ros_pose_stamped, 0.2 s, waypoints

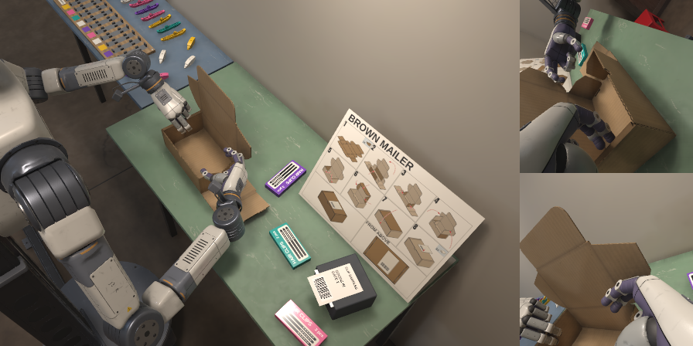R 475 -107 894, 1 95 -31, 99 2 11, 70, tips 14 4 124, 24 89 125, 6 89 126, -9 40 66, -21 39 60. L 501 114 848, 34 -6 -94, 10 99 -3, 38, tips 15 -19 124, 24 -73 126, 6 -73 125, -10 -40 63, -21 -40 56. Base. Camera 59 -784 1927, 38 45 -81, 76 -65 0
right_pose: {position: {x: 0.4747, y: -0.1074, z: 0.8943}, orientation: {x: -0.541, y: -0.601, z: -0.443, w: 0.387}}
right_gripper: {position: 0.0704}
right_thumb: {thumb_x: 0.0140, thumb_y: 0.0037, thumb_z: 0.1242}
right_index: {index_x: 0.0241, index_y: 0.0892, index_z: 0.1254}
right_middle: {middle_x: 0.0060, middle_y: 0.0890, middle_z: 0.1257}
right_ring: {ring_x: -0.0095, ring_y: 0.0400, ring_z: 0.0658}
right_little: {little_x: -0.0215, little_y: 0.0391, little_z: 0.0596}
left_pose: {position: {x: 0.5010, y: 0.1144, z: 0.8481}, orientation: {x: 0.044, y: 0.983, z: -0.025, w: 0.176}}
left_gripper: {position: 0.0385}
left_thumb: {thumb_x: 0.0148, thumb_y: -0.0192, thumb_z: 0.1245}
left_index: {index_x: 0.0239, index_y: -0.0727, index_z: 0.1256}
left_middle: {middle_x: 0.0058, middle_y: -0.0728, middle_z: 0.1249}
left_ring: {ring_x: -0.0096, ring_y: -0.0398, ring_z: 0.0633}
left_little: {little_x: -0.0214, little_y: -0.0397, little_z: 0.0563}
base: {forward: 0.0000, left: 0.0000, turn_left: 0.000}

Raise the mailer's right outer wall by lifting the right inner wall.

right_pose: {position: {x: 0.4687, y: -0.1380, z: 0.9007}, orientation: {x: -0.523, y: -0.678, z: -0.369, w: 0.361}}
right_gripper: {position: 0.0698}
right_thumb: {thumb_x: 0.0144, thumb_y: 0.0040, thumb_z: 0.1242}
right_index: {index_x: 0.0241, index_y: 0.0894, index_z: 0.1254}
right_middle: {middle_x: 0.0059, middle_y: 0.0889, middle_z: 0.1258}
right_ring: {ring_x: -0.0095, ring_y: 0.0400, ring_z: 0.0659}
right_little: {little_x: -0.0214, little_y: 0.0391, little_z: 0.0597}
left_pose: {position: {x: 0.5005, y: 0.1131, z: 0.8749}, orientation: {x: 0.044, y: 0.986, z: -0.021, w: 0.157}}
left_gripper: {position: 0.0393}
left_thumb: {thumb_x: 0.0149, thumb_y: -0.0186, thumb_z: 0.1247}
left_index: {index_x: 0.0239, index_y: -0.0738, index_z: 0.1256}
left_middle: {middle_x: 0.0067, middle_y: -0.0738, middle_z: 0.1251}
left_ring: {ring_x: -0.0096, ring_y: -0.0402, ring_z: 0.0654}
left_little: {little_x: -0.0214, little_y: -0.0397, little_z: 0.0583}
